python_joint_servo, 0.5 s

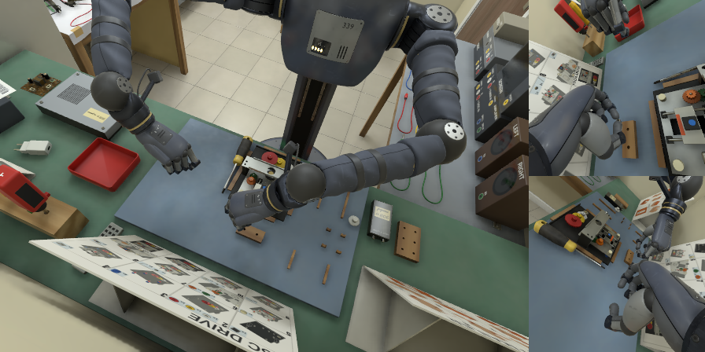R joints 110 60 -124 91 -43 56 109, 521 -284 109, 0 0 -100, 15 99 0, 17, tips 17 25 107, 17 70 108, 6 43 74, -10 40 66, -21 39 60. L joints 81 11 -87 68 94 -53 -22, 591 -89 76, 0 0 -100, -26 96 0, 0, tips 18 -35 107, 19 -54 108, 7 -44 64, -10 -42 57, -22 -41 52. Torso joints 655. Camera 869 -32 708, -54 -6 -84, -26 96 10
right.servo_j([1.927, 1.050, -2.167, 1.583, -0.757, 0.982, 1.896])
right.gripper.move(0.017)
right.move_thumb(0.017, 0.025, 0.107)
right.move_index(0.017, 0.070, 0.108)
right.move_middle(0.006, 0.043, 0.074)
right.move_ring(-0.010, 0.040, 0.066)
right.move_little(-0.021, 0.039, 0.060)
left.servo_j([1.411, 0.184, -1.513, 1.190, 1.636, -0.929, -0.378])
left.gripper.move(0.000)
left.move_thumb(0.018, -0.035, 0.107)
left.move_index(0.019, -0.054, 0.108)
left.move_middle(0.007, -0.044, 0.064)
left.move_ring(-0.010, -0.042, 0.057)
left.move_little(-0.022, -0.041, 0.052)
torso.move(0.655)

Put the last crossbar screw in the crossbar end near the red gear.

right.servo_j([1.928, 1.051, -2.167, 1.583, -0.757, 0.983, 1.897])
right.move_thumb(0.017, 0.025, 0.106)
right.move_little(-0.022, 0.040, 0.059)
left.servo_j([1.406, 0.176, -1.477, 1.421, 1.758, -1.064, -0.621])
left.gripper.move(0.001)
left.move_thumb(0.019, -0.041, 0.104)
left.move_index(0.020, -0.049, 0.105)
left.move_middle(0.007, -0.045, 0.064)
left.move_little(-0.021, -0.041, 0.052)
